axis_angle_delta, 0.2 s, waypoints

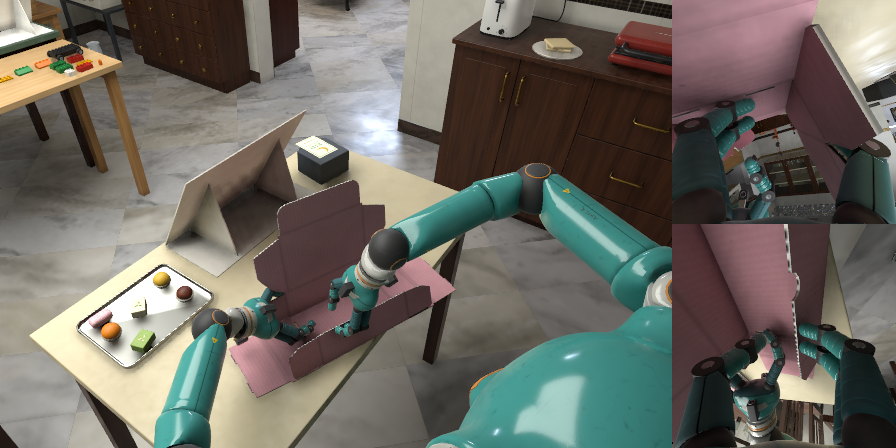R 512 57 80, 29 25 -93, -96 5 -28, 35, tips 0 -28 145, 12 24 146, -12 25 146. L 602 109 37, 21 -83 -51, 94 3 34, 65, tips 0 42 145, 12 -39 145, -12 -41 146. Base. Camera -60 413 897, 65 -40 -64, -51 -86 1

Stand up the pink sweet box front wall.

right position: -2.8 0.0 0.0; rotation: -1.00 0.08 0.00 2.2; gripper: 3.4; thumb: 0.0 0.0 0.0; index: 0.0 -0.3 0.0; middle: 0.0 0.0 0.0
left position: -0.3 0.1 -1.0; rotation: 0.10 -0.99 0.00 5.0; gripper: 5.4; thumb: 0.0 -0.7 0.0; index: 0.0 0.5 0.1; middle: 0.0 0.6 0.0
base: 0.0 0.0 0.0
